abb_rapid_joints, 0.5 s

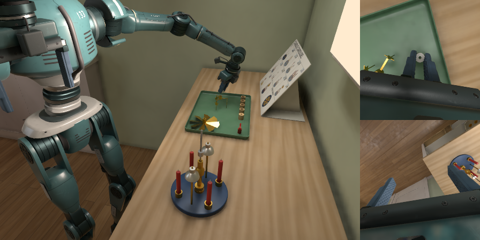R joints 128 56 -100 116 -61 100 -120, 361 -229 404, 0 0 -100, 0 100 0, 110. L joints 71 69 -101 51 92 -81 -29, 344 642 64, -35 8 -93, 20 98 1, 16. Torso joints 499. Base. Camera 815 -423 598, -48 70 -53, 83 56 -1
T_ROB_R: MoveAbsJ [128.3,56.0,-100.3,115.6,-61.4,100.3,-119.7], vmax, fine, tool0;
T_ROB_R: g_MoveTo 110.0;
T_ROB_L: MoveAbsJ [71.0,69.3,-101.0,51.4,92.0,-81.3,-28.7], vmax, fine, tool0;
T_ROB_L: g_MoveTo 16.5;
Set_torso [498.6];
Set_base [0.0,0.0,0.0];

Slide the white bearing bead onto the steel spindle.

T_ROB_R: MoveAbsJ [128.4,56.0,-100.2,115.5,-61.3,100.5,-119.7], vmax, fine, tool0;
T_ROB_L: MoveAbsJ [81.9,71.2,-101.1,68.2,93.2,-92.7,-2.8], vmax, fine, tool0;
T_ROB_L: g_MoveTo 0.3;
Set_torso [497.6];
Set_base [0.0,-0.1,0.0];
